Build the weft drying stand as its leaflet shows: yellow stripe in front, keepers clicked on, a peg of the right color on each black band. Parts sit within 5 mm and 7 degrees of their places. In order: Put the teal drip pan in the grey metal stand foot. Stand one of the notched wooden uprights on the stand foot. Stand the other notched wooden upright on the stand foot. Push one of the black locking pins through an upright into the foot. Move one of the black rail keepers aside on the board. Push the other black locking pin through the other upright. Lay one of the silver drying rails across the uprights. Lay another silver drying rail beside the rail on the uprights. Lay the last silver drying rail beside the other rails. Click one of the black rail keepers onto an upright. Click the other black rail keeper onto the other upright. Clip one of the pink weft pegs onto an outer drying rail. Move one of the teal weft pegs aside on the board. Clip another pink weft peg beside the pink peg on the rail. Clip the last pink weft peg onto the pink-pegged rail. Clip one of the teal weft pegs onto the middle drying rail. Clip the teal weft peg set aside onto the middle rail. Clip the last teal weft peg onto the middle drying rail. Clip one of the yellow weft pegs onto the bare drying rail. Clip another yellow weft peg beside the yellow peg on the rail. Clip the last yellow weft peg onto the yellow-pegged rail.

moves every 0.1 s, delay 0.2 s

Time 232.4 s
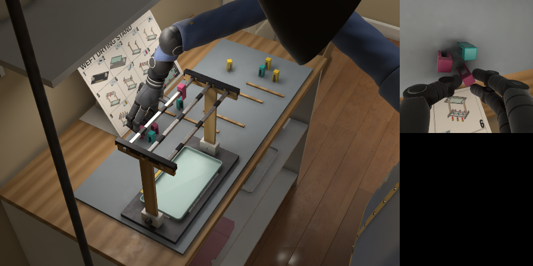C546 R448818563467593485445468423015t500481677i515519678m485517678e580708599

Rm500496500
Rm500496500
Rm500496500
Rm500496500
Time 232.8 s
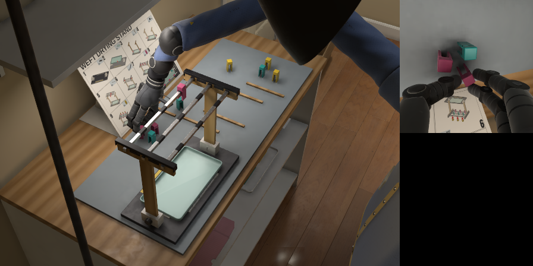C546 R448818563467593485445468423014t500480677i515520678m485513678e580708599

Rm500496500
Rt500503499i500498499m500499499
Rt500507497i500495498m500497498
Rt500505500i500496500m500498500
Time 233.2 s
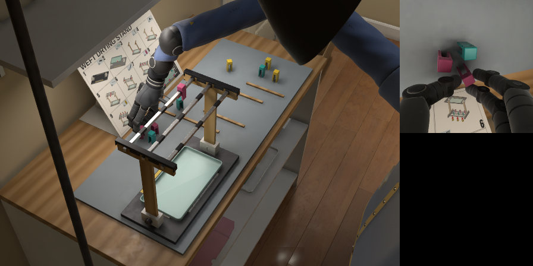C546 R448818563467593485445468423012t500480677i515520678m485509678e580708599

Rt500501500i500499500m500500501
Rt500503499i500496499m500498500
Rt500508496i500492497m500495497
Rm500494497
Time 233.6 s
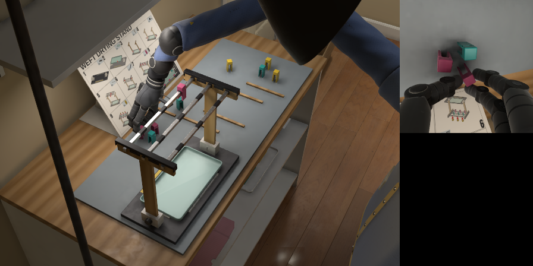C546 R448818563467593485445468423009t500482676i515520678m485507678e580708599

Rt500509497i500491497m500495498
hold
Rt500505499i500493498m500500501
hold
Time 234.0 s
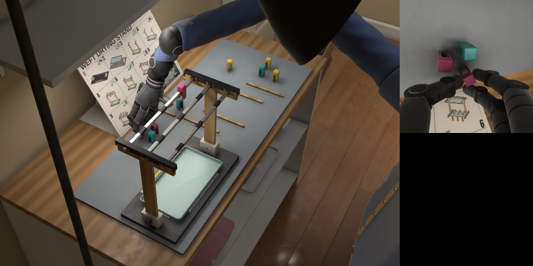C546 R448818563467593485445468423005t500484675i515519678m485504676e580708599

hold
R500489498501498501500t500506498i500492498m500498499e500494498
R499478497503496503500e504488499
R494466494506491507500e507484500
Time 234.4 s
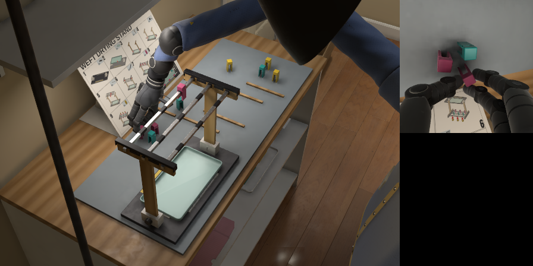C546 R448818563467593485445468423006t500484676i515519678m485505677e580708599

R489459491508486511500e508482500
R488452485510482512500e508476497
R490446479511479512500t500507497i500491497e508472495
R495443473511478509500t500508497i500490497m500497499e506469492
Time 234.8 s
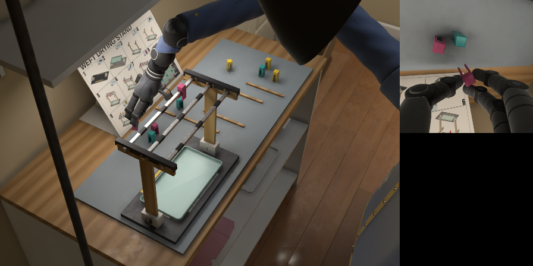C546 R444803561458590487462470413005t500484676i515519678m485504676e583700598

R501443471510478506500t500509496i500489496e504468489
R506444469509477502500e502466485
R510446468507478498500m500497499e499466481
R513447467505479495500e496465478
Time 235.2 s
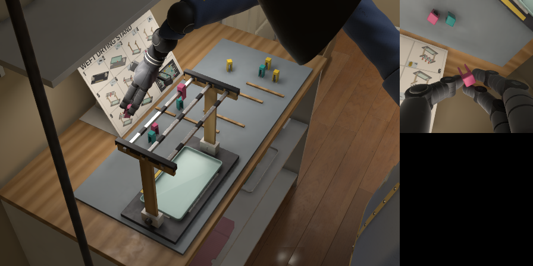C546 R443780550452587487495482402005t500484676i515519678m485504676e586686595

R517450466503481492500e494466475
R521452466502482490500e494467473
R525454466501484489500e494468472
R530457466500485488500e495469472
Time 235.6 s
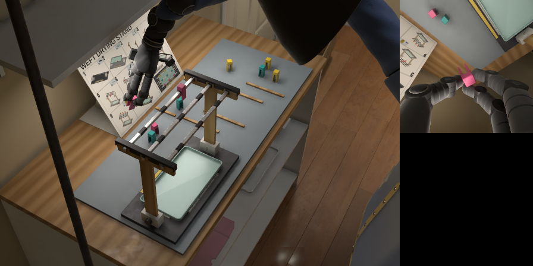C546 R449759536463591480524489404004t500484676i515519678m485503676e586670586

R533461465499486488500e496471472
R533469467498488488500e496476475
R531476471498490489500e495481478
R524487479498492490500e492488481
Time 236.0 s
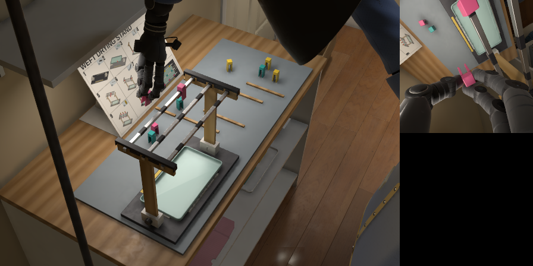C546 R462742522482595474542484411004t500484676i515519678m485503676e586656575

R515495486498493491500
R508499492498496494500
R503500496499499497500
Rt500507497i500490497m500499500
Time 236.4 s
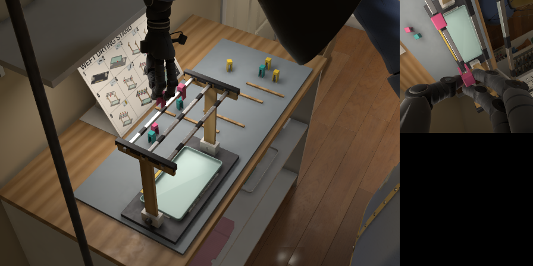C546 R471737514497596471550476417004t500484676i515519678m485503676e584649567

R501499499t500506498i500492497m500501500
hold
hold
Rm500499500
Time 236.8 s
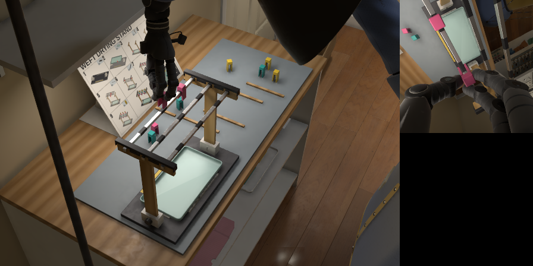C546 R471737514498595470550475417005t500484676i515519678m485504677e584649567

hold
R500500498
R500502498
R501503498
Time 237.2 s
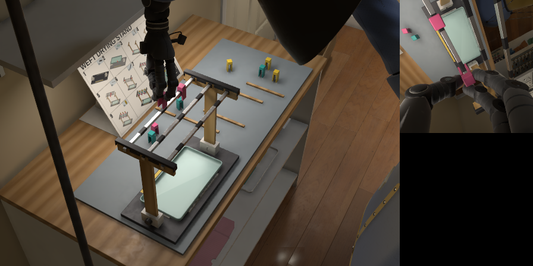C546 R471738514499595470549475417005t500484676i515519678m485504677e584649567

R501504499
R501503499500499501500
R501503498
R501503498500500500500
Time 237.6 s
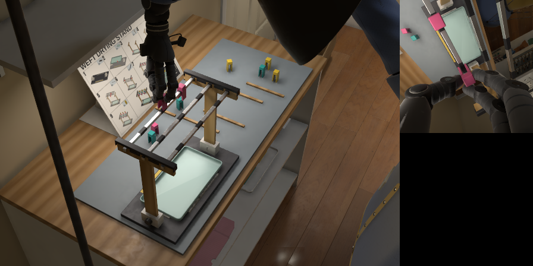C546 R471740514498595470550475417005t500484676i515519678m485504677e584651568

R500503498
R500503498
R501504498
R501505499
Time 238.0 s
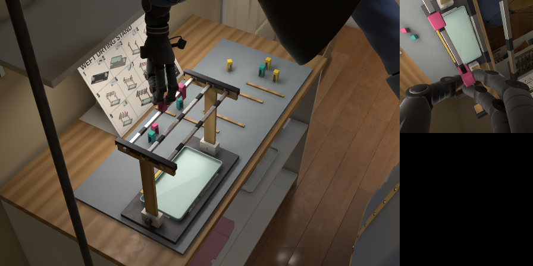C546 R471742514498595470550475417005t500484676i515519678m485504677e583652568

R501505499
R500504498
R500504498
R501504498
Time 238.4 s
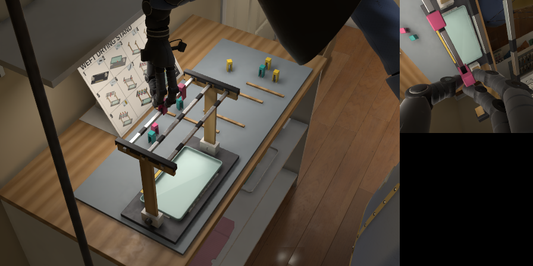C546 R471744514498595470550475417005t500484676i515519678m485504677e583653569

R501505499
R501504499
R501504498
R501504498
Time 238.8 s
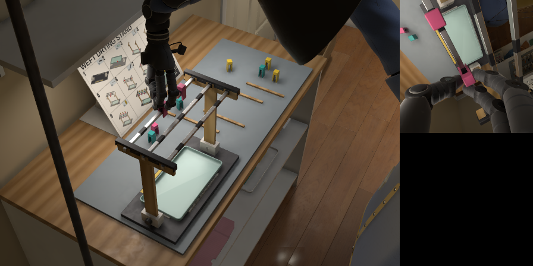C546 R471746514498595470550475417005t500484676i515519678m485504677e582654570

R501505498
R501504499
R501499498t500508497i500490497
R501498498t500509497
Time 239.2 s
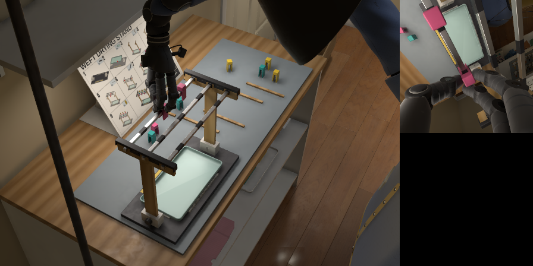C546 R471748514498595470550475417005t500484676i515518677m485503676e582656571

hold
Rm500499500
Ri500489497
hold
Rt500507497
R501498498500496500500i500490496m500501500
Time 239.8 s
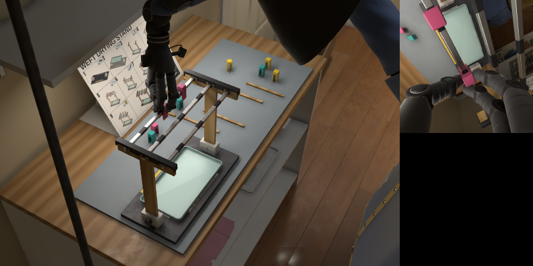C546 R471748514498595470550475417004t500484676i515519678m485503677e582655571

R500497498500492500500
R500498498500496500500
R501499498500505500500
R501501500500510500500
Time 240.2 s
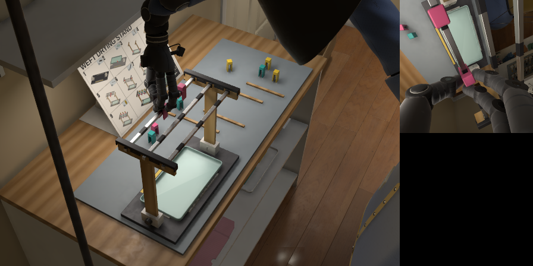C546 R471748514500595470555475421005t500484676i515518678m485504677e581655569

R501501500500511501500
R501501499500505500500
R501500497501496500500
R500500497501493500500t500508497m500499500
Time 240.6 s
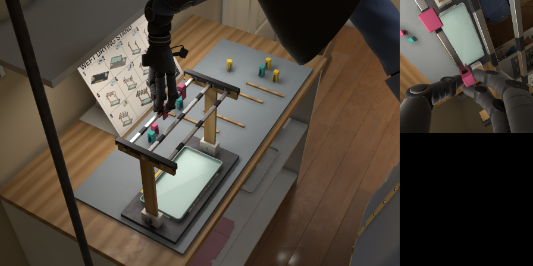C546 R471748514496595470545475414005t500484676i515518678m485504677e583657573

R500499498500502500500t500509496i500489496m500499500
hold
hold
hold
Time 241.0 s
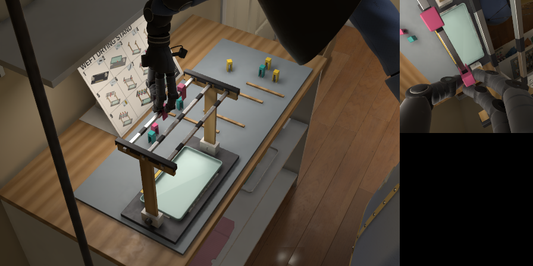C546 R471748514497595470546475415004t500484676i515518678m485503677e582657572

hold
hold
Rt500507497i500491497m500500501
Rt500503499i500495499
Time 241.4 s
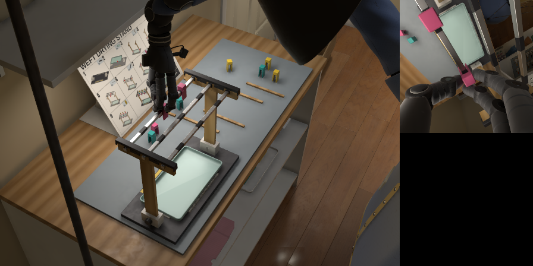C546 R471748514497595470546475415004t500484676i515518678m485503677e582657573

Rt500499500i500500501m500501500
Rt500499500i500502500m500502500
Rt500498500i500503500m500504500
Rt500497500i500504499m500505500
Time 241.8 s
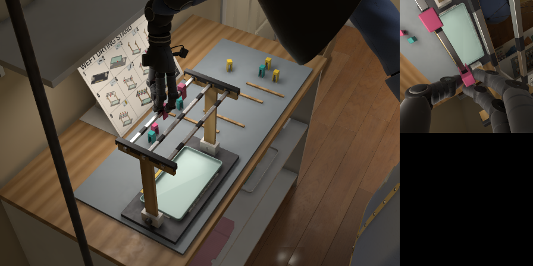C546 R471748514497595470546475415006t500483677i515519678m485503677e582657573

Rt500492500i500508500m500516501
Rt500494500i500508500m500520501
Ri500505500m500522501
Ri500502500m500519502
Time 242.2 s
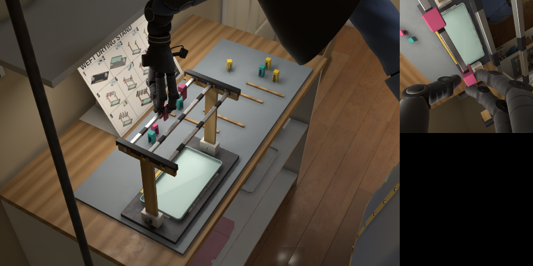C546 R471749514497595470546475415018t500478677i515526678m485511676e582657573

Rm500517502
Ri500498500m500501501
Ri500495500m500494500
Ri500495500m500492500
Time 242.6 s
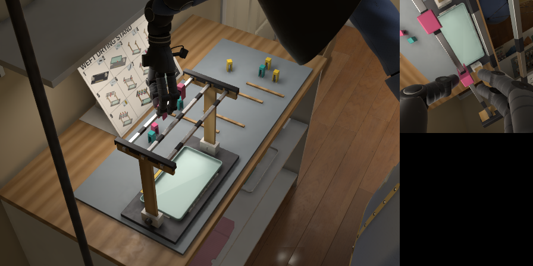C546 R471749514497595470546475415033t500476677i515529678m485532678e582657573

Ri500496500m500495500
hold
hold
hold
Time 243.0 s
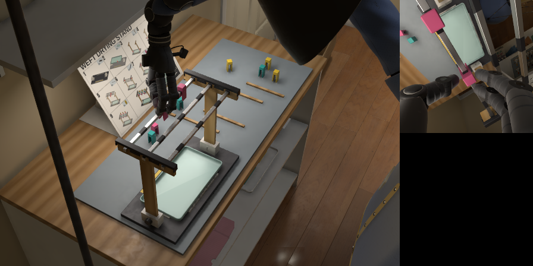C546 R471749514497595470546475415026t500476677i515524678m485524678e582657573

hold
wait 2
R501488498
R501478500
R499476506504496504500
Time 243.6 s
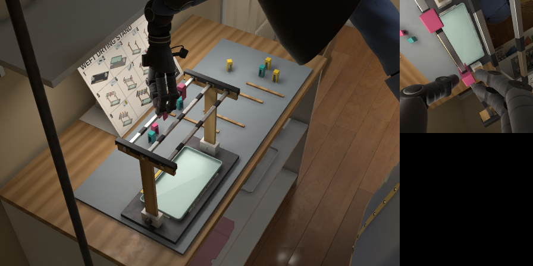C546 R471748514497595470546475415026t500476677i515524678m485524678e583656573

R497481514509491508500
R494486526513487512500
R491492538516484513500e515479491
R488506547516482511500e510487493
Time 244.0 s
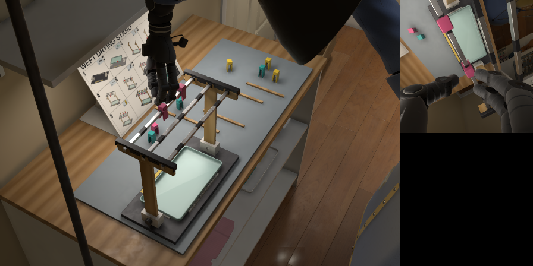C546 R470740519491597477554485417026t500475677i515524678m485524678e587649569

R485521549515482509500e499505504
R486537545513484505500e490522515
R489547539511486502500e484535523
R494555531509488500500
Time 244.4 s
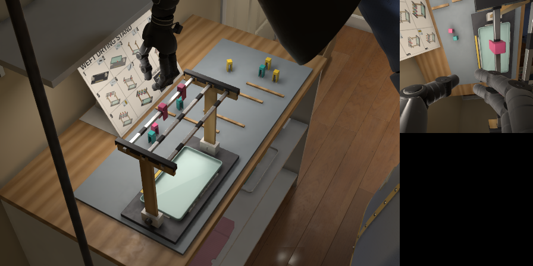C546 R464745539480598494574511434026t500475677i515524678m485524678e588649570

R497557526507489499500e484538520
R500558522505490498500e483541520
R501559520504492497500
R500560519504492496500
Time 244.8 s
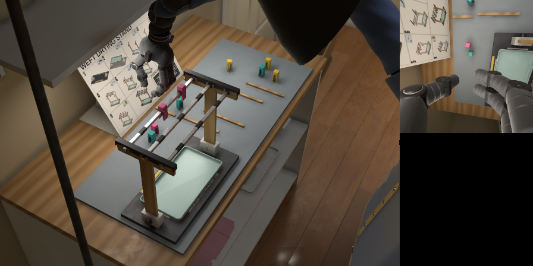C546 R462765552481598501584517448026t500475677i515524678m485524678e584660576

R500560518503492495500
R499557517502493494500e476541506
R498553516501493493500e474543503
R498542511500494493500e475533496
